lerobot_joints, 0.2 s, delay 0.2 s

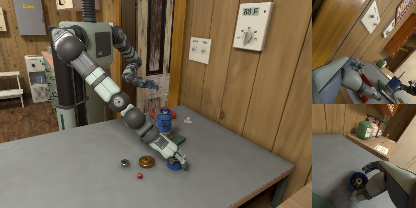R joints 95 49 36 67 0 -1 -18, 638 -389 33, 23 45 -87, 89 -46 0, 69, tips 13 -2 105, 20 79 105, 6 80 105, -8 35 50. L joints 15 53 92 131 -56 9 -73, 370 60 132, 40 -92 -3, -92 -40 -1, 80, tips 12 7 104, 18 -86 105, 3 -85 105, -10 -86 102. Torso joints 806. Base. Camera 752 -984 470, -28 88 -37, 95 32 4
{"right_j1.pos": 94.9, "right_j2.pos": 48.8, "right_j3.pos": 35.7, "right_j4.pos": 66.7, "right_j5.pos": -0.5, "right_j6.pos": -1.3, "right_j7.pos": -18.1, "right_grip.pos": 85, "right_thumb_x.pos": 13.1, "right_thumb_y.pos": -1.6, "right_thumb_z.pos": 104.6, "right_index_x.pos": 20.3, "right_index_y.pos": 79.1, "right_index_z.pos": 105.3, "right_middle_x.pos": 5.5, "right_middle_y.pos": 80.1, "right_middle_z.pos": 105.4, "right_ring_x.pos": -8.1, "right_ring_y.pos": 34.8, "right_ring_z.pos": 49.7, "left_j1.pos": 14.8, "left_j2.pos": 53.2, "left_j3.pos": 91.9, "left_j4.pos": 131.4, "left_j5.pos": -56.2, "left_j6.pos": 8.6, "left_j7.pos": -72.9, "left_grip.pos": 99, "left_thumb_x.pos": 12.5, "left_thumb_y.pos": 7.0, "left_thumb_z.pos": 104.3, "left_index_x.pos": 17.7, "left_index_y.pos": -85.6, "left_index_z.pos": 105.4, "left_middle_x.pos": 3.4, "left_middle_y.pos": -85.2, "left_middle_z.pos": 105.1, "left_ring_x.pos": -10.5, "left_ring_y.pos": -85.8, "left_ring_z.pos": 102.1, "t1.pos": 805.8, "forward.pos": 0.0, "left.pos": 0.0, "turn_left.pos": 0.0}

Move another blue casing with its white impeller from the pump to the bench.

{"right_j1.pos": 111.2, "right_j2.pos": 56.4, "right_j3.pos": 33.0, "right_j4.pos": 83.6, "right_j5.pos": 6.2, "right_j6.pos": -4.4, "right_j7.pos": -28.8, "right_grip.pos": 99, "right_thumb_x.pos": 12.7, "right_thumb_y.pos": -6.8, "right_thumb_z.pos": 104.5, "right_index_x.pos": 20.3, "right_index_y.pos": 85.1, "right_index_z.pos": 105.3, "right_middle_x.pos": 5.5, "right_middle_y.pos": 85.9, "right_middle_z.pos": 105.3, "right_ring_x.pos": -8.1, "right_ring_y.pos": 33.7, "right_ring_z.pos": 55.0, "left_j1.pos": 14.8, "left_j2.pos": 53.2, "left_j3.pos": 91.9, "left_j4.pos": 131.3, "left_j5.pos": -56.2, "left_j6.pos": 8.5, "left_j7.pos": -72.9, "left_grip.pos": 99, "left_thumb_x.pos": 12.5, "left_thumb_y.pos": 7.0, "left_thumb_z.pos": 104.6, "left_index_x.pos": 17.7, "left_index_y.pos": -85.0, "left_index_z.pos": 105.5, "left_middle_x.pos": 3.4, "left_middle_y.pos": -85.9, "left_middle_z.pos": 105.1, "left_ring_x.pos": -10.4, "left_ring_y.pos": -85.6, "left_ring_z.pos": 102.0, "t1.pos": 806.1, "forward.pos": 0.0, "left.pos": 0.0, "turn_left.pos": 0.0}
